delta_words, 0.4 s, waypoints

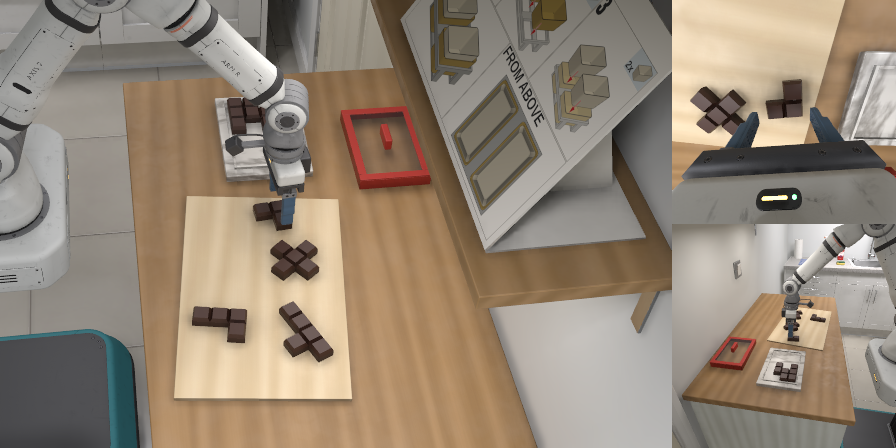R 13 1390 1343, 0 100 0, -28 0 96, 74. Base. Camera 2303, 6 73 68, 100 -8 0

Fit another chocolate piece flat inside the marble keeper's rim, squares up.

R left 1 down 27 away 1 B500500500
